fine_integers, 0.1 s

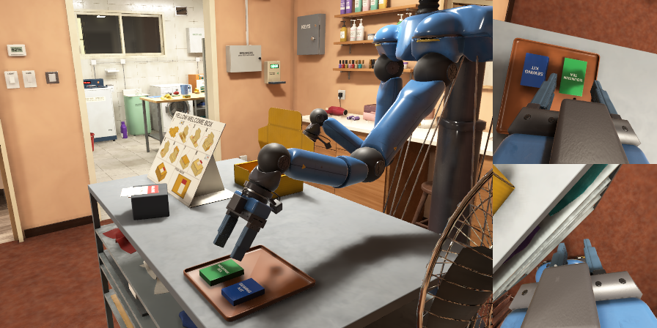R 444 -219 860, 41 0 -91, 1 -100 0, 34. L 668 625 905, 47 32 -82, 57 -82 0, 67. Base. Camera 589 1420 1316, 4 -96 -26, -100 -4 -3
44356,-21925,86048,-30716,-227,-6529,3400,66765,62506,90521,-27100,-8471,-8482,6714,0,0,0

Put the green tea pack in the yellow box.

44383,-21914,86039,-30718,-227,-6526,3400,67212,62891,88194,-27093,-8477,-8505,6714,6,18,-2
